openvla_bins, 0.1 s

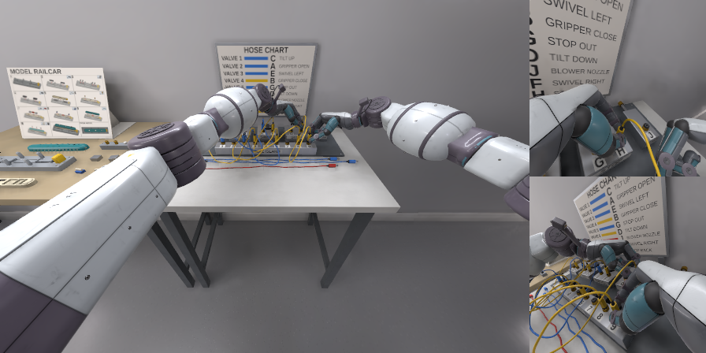R 194 -163 747, -71 67 23, -38 -64 67, 0, tips 24 45 152, 27 71 154, 9 56 78. L 167 -242 833, 69 65 32, -25 63 -74, 0, tips 24 -46 152, 25 -72 154, 9 -56 78. Base. Head 0 40. Camera 1273, 0 -77 -64

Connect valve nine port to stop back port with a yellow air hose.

128 129 129 128 128 128 0 128 128 128 128 128 128 128 128 128 128 129 129 128 128 128 0 125 127 128 128 128 128 128 128 128 128 128 128 128 128
